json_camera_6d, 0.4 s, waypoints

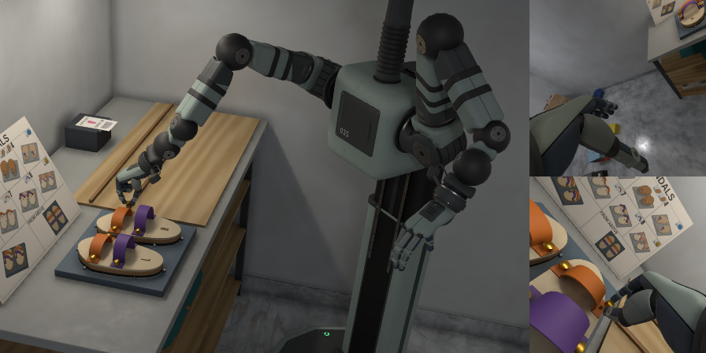R -361 64 1842, -10 87 48, -98 -18 13, 3, tips 13 28 105, 13 51 106, 6 37 56, -9 35 50. L 289 150 1359, -9 87 49, 82 -21 53, 81, tips 13 10 103, 18 -89 104, 3 -90 105, -11 -90 102. Base. Camera 1051, 9 -87 -48
{"right": {"position": [-0.361, 0.064, 1.842], "rotation": [-0.194, 0.456, -0.868, -0.976, -0.177, 0.126], "gripper": 0.003, "thumb": [0.013, 0.028, 0.105], "index": [0.013, 0.051, 0.106], "middle": [0.006, 0.037, 0.056], "ring": [-0.009, 0.035, 0.050]}, "left": {"position": [0.289, 0.150, 1.359], "rotation": [-0.560, -0.451, 0.695, 0.824, -0.211, 0.526], "gripper": 0.081, "thumb": [0.013, 0.010, 0.103], "index": [0.018, -0.089, 0.104], "middle": [0.003, -0.090, 0.105], "ring": [-0.011, -0.090, 0.102]}, "base": [0.000, 0.000, 0.000]}

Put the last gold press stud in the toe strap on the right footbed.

{"right": {"position": [-0.363, 0.075, 1.850], "rotation": [-0.194, 0.456, -0.869, -0.976, -0.176, 0.126], "gripper": 0.000, "thumb": [0.013, 0.033, 0.103], "index": [0.014, 0.047, 0.105], "middle": [0.006, 0.037, 0.057], "ring": [-0.009, 0.035, 0.050]}, "left": {"position": [0.289, 0.150, 1.359], "rotation": [-0.560, -0.449, 0.696, 0.824, -0.211, 0.527], "gripper": 0.081, "thumb": [0.013, 0.010, 0.103], "index": [0.018, -0.089, 0.104], "middle": [0.003, -0.089, 0.105], "ring": [-0.011, -0.090, 0.102]}, "base": [0.000, 0.000, 0.000]}
